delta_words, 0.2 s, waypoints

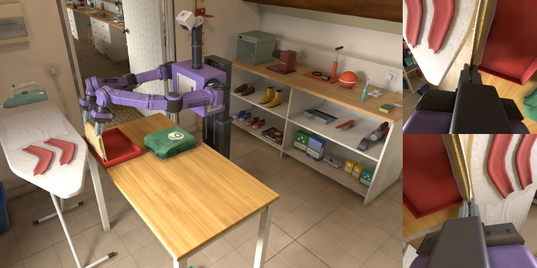R -634 788 1496, -27 94 -19, -75 -33 -57, 7. L -529 787 1356, -26 94 -20, 75 33 57, 8. Base. Camera 1763, 0 50 86, 100 0 0

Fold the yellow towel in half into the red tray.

R right 12 down 24 away 10 tipright 1 close 1 L right 11 down 23 away 9 tipnear 2 tipleft 3 close 1 B500500499
